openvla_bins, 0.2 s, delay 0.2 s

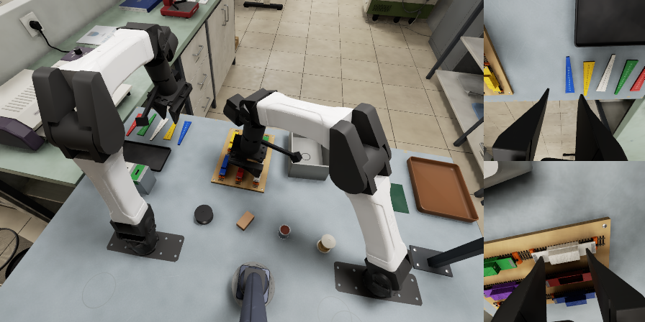R 55 22 728, -12 59 80, -22 77 -60, 56. L -221 -130 703, 3 40 92, -91 -38 19, 40. Camera 636, 0 -59 -80

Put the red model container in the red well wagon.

132 117 114 132 127 126 191 128 128 128 128 128 128 136
